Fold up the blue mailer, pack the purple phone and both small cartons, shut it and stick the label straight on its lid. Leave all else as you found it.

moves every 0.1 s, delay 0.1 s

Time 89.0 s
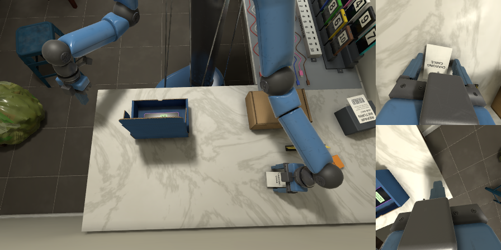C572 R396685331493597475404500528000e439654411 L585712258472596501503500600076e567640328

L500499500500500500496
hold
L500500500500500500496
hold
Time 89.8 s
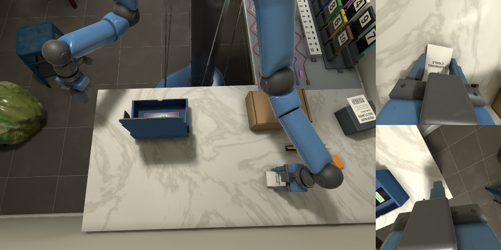C572 R396685331493597475404500528000e439654411 L585712258472596501503500600058e567640328

L500500501500500500496
L500500501
hold
L498487503500499500500
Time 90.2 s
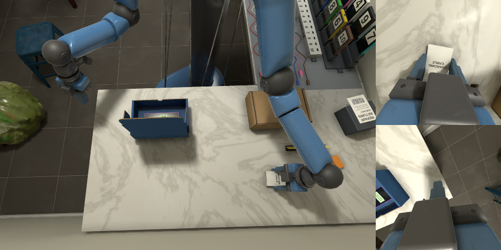C572 R396685331493597475404500528000e439654411 L585712258472596501503500600057e567640328

L493466509500497500500
L482458517500494500500
L467467525500489500500
L457479531500484500500
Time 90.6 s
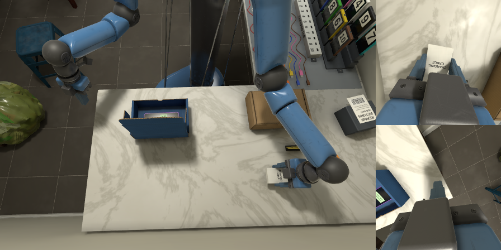C572 R396685331493597475404500528000e439654411 L581700262473596499498500600057e563645335

L452488533500480501500
L452494533501477501500
L453497534501473501500
L453497535500470501500
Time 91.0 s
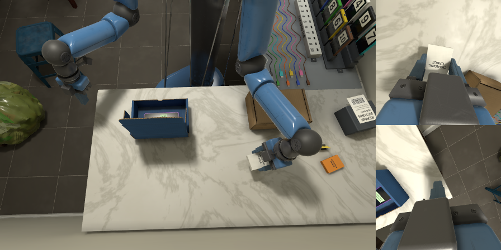C572 R396685331493597475404500528000e439654411 L559693278475596490464500593057e548656361

L454497536500469501500
L455498537500469501500
L456498538500471501500
L459497541500475501500
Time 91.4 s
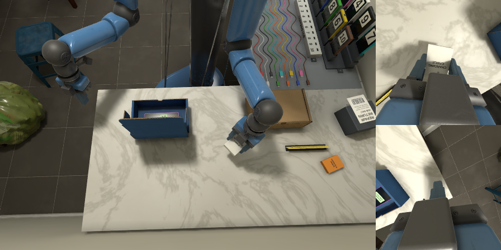C572 R396685331493597475404500528000e439654411 L539692294482596479426501567057e543657386

L463496544500479501500
L466495547501484501500
L467495548501488500500
L466495545500491500500
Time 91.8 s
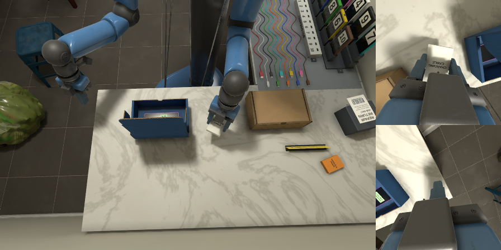C572 R396685331493597475404500528000e439654411 L524691311488596475411500545057e550653401

L462497537500493501500
L457498529501495501500
L450498521501496500500
L445499512501495500500
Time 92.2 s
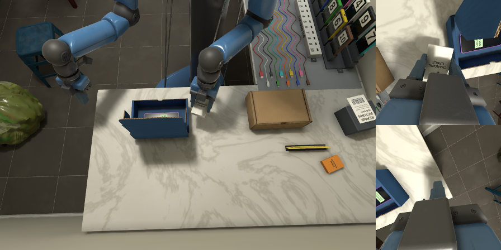C572 R396685332493597475404500528000e439654411 L508689328491596473406501534057e566651400

L443500499501490501500
L447500487501483501500
L460499474500478500500
L475499468500477500500
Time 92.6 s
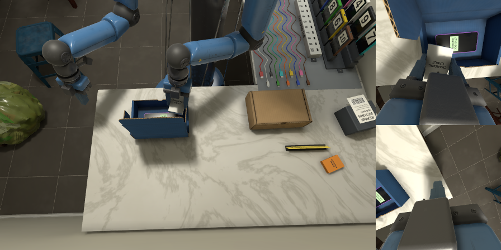C572 R396685331493597475404500528000e439654411 L482689327496596473401500513057e548657379

L489499479500486500500
hold
hold
hold
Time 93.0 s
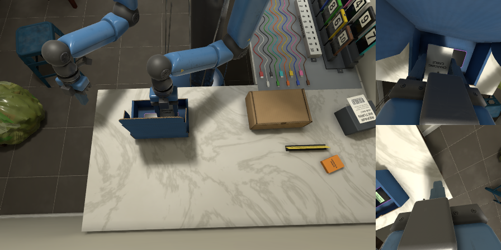C572 R396685331493597475404500528000e439654411 L478688319501596473400500496057e542657375

hold
hold
hold
L499501500
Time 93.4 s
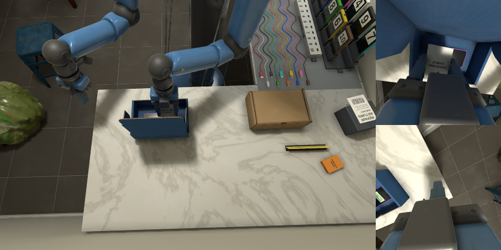C572 R396685331493597475404500528000e439654411 L478688320501596472400500496057e542657375

hold
hold
L500501500
L500514499
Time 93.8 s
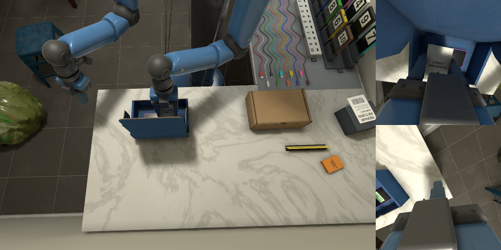C572 R396685331493597475404500528000e439654411 L478689320501596472400500497057e542657375

L500527498
L501531498
L501529500
L501522501
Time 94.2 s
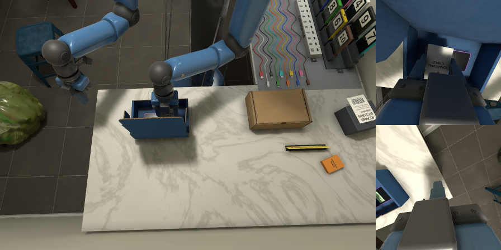C572 R396685331493597475404500528000e439654411 L478700319502596473400501496057e544657377

L500516500
L500512500
L500510500
L500505500
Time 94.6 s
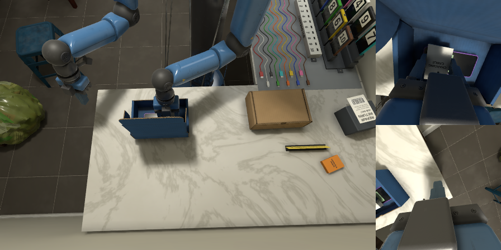C572 R396685331493597475404500528000e439654411 L478707319501596473400500496057e545657377

hold
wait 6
L500499500500500500515
hold
hold
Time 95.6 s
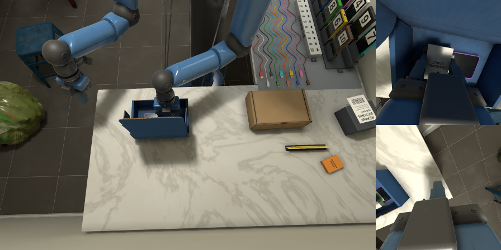C572 R396685331493597475404500528000e439654411 L478708319501596473400500497057e545657377

hold
hold
hold
L501486501500499500500
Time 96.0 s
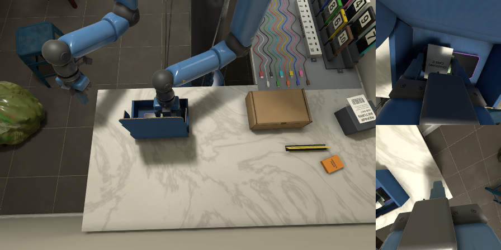C572 R396685331493597475404500528000e439654411 L478708319501596473400500497072e545657377

L503461502
L513452506499496500500
L530461513498490500500
L545477518499488500500
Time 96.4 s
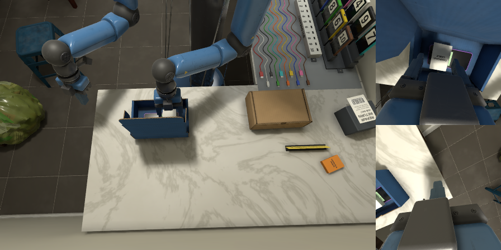C572 R396685331493597475404501528000e439654411 L482693321502596472400500491072e545657377

L555490518499490500500
L560499512499491499500
L560502502498489498500
L557504488498485498500
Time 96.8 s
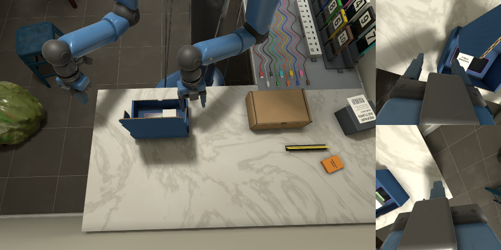C572 R396685331493597475404500528000e439654411 L509689326508595470404500473072e564653393

L552506473497480498500
L547508462497477498500
L545508457497476497500
L546507458497476497500
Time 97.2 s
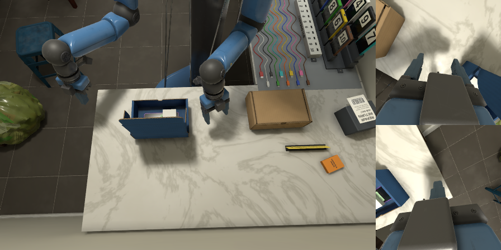C572 R396685332493597475404500528000e439654411 L528692314518594471415500448072e559653399

L549505461497476497500
L553503466497475497500
L555501471497476496500
L557500475498476496500
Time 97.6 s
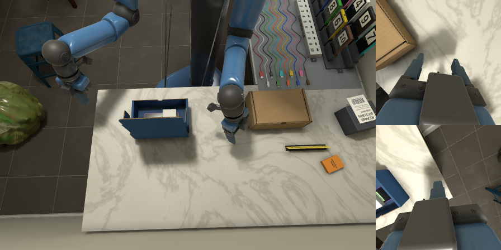C572 R396685331493597475404500528000e439654411 L553694297533592478443501418072e545656388

L559499477498476496500
L559499478498476495500
L558499479499477495500
L558498479499477496500
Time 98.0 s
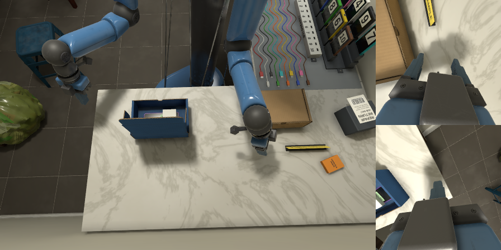C572 R396685331493597475404501528000e439654411 L579694288544589490475501403072e544657372

L559498480499477496500
L559500482499479496500
L559502484499481497500
L560504487499484497500
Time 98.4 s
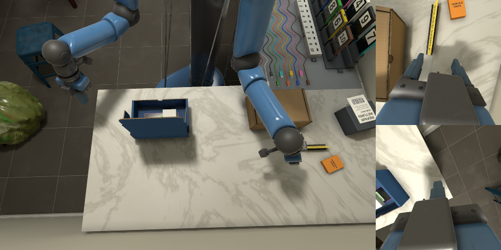C572 R396685331493597475404501528000e439654411 L601694281548587503504501400072e549655358

L560506489500487497500
L561507491500488498500
L561507491500488498500
L557506492500489498500
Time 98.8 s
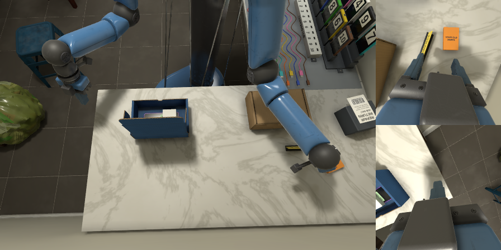C572 R396685331493597475404501528000e439654411 L628697277549586513525501403072e560649342

L550505492500491498500
L535503494500493499500
L516500497
hold
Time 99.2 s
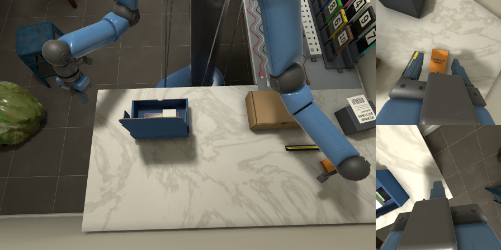C572 R396685331493597475404500528000e439654411 L646700274549585520537501407072e574638330

L500499500
hold
L501505499
L503514498500498499500
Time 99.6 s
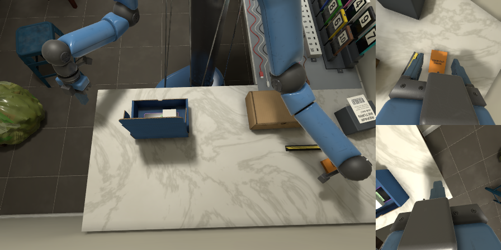C572 R396685331493597475404501528000e439654411 L646700274549585520537500407072e575637329

L504519499
L502517499
L500515500
L500513500
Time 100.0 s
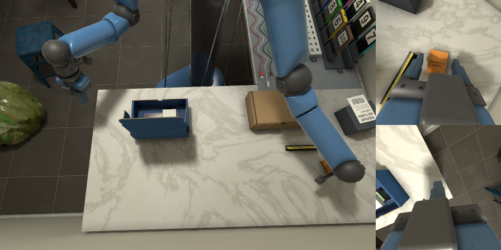C572 R396685331493597475404500528000e439654411 L648707274549585521538500408072e577634326

L500509500
L500504500
hold
hold
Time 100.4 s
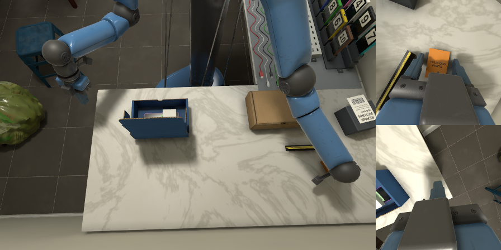C572 R396685331493597475404500528000e439654411 L648711274549585521538500408072e578633324

hold
L500499500500499500496
hold
hold
hold
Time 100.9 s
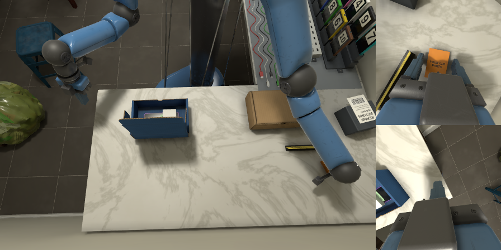C572 R396685331493597475404500528000e439654411 L648711274549585521539500408069e578632324

L500500500500500500496
hold
L500500500500500500496
hold
